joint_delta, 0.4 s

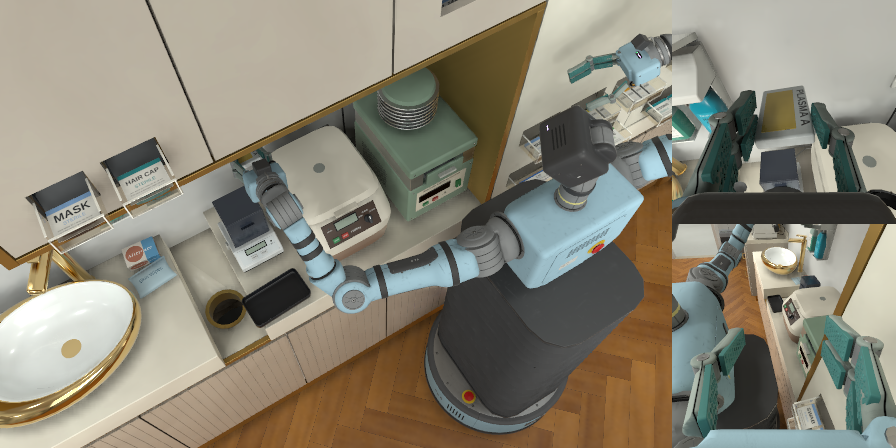R joints 44 127 124 10 63 -53, 192 -155 1350, 25 88 -41, 97 -25 5, 77. L joints 55 75 82 79 -71 -16, 485 550 1286, 95 -2 -30, -6 -99 -12, 54. Torso joints 329. Camera -365 711 2390, 46 -19 -87, -49 -87 -7

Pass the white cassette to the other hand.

R501499500499500500500 L528460597577480501491
